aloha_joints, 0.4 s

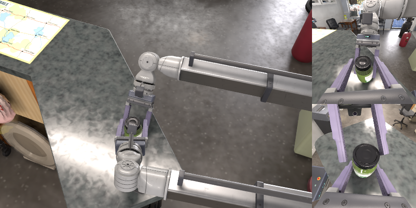R joints -6 212 238 45 -88 92, 886 94 1111, -5 71 -70, 100 6 0, 58. L joints 10 181 184 65 -80 94, 881 97 1178, 32 -85 -42, -94 -35 0, 61. Torso joints 790. Camera 637 576 2016, 20 -55 -81, -93 -36 2
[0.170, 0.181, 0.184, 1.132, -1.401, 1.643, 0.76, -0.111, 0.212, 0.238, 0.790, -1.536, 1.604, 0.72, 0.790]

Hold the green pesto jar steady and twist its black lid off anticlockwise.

[0.171, 0.186, 0.188, 1.129, -1.441, 1.631, 0.76, -0.111, 0.212, 0.237, 0.791, -1.536, 1.604, 0.62, 0.790]
